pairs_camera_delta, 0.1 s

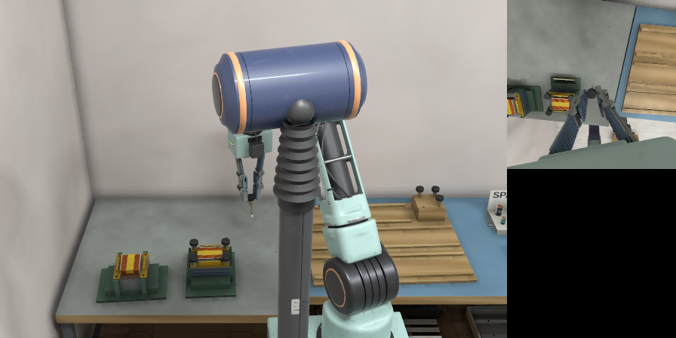R -8 58 1793, 0 85 53, 93 -20 31, 21. Base. Camera 1170, -1 -85 -52

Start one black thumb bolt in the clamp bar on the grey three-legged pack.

position x=-63 y=+9 z=-14 rotation rx=+0.0 ry=-5.1 rz=-3.1 grip=-8 | base forward=+0 left=+0 turn_left=+0.0
